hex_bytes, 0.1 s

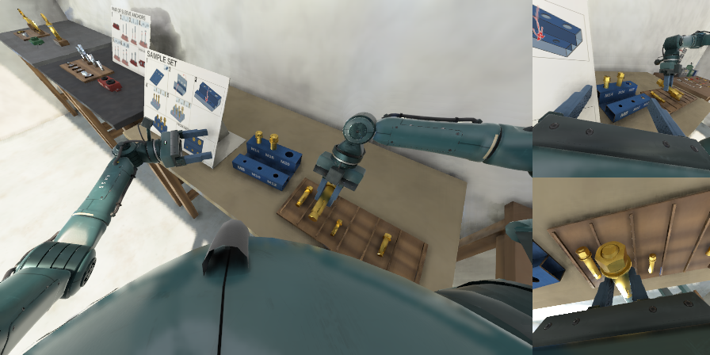R 163 458 289, -21 94 -28, 81 0 -59, 26. L -185 394 445, 95 6 30, 30 0 -96, 98. Base. Head -9 52. Camera 523, 0 78 62, 100 0 0

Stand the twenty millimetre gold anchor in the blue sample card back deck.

8147967597F68E47BCD258008008008008008001BA800800800800800
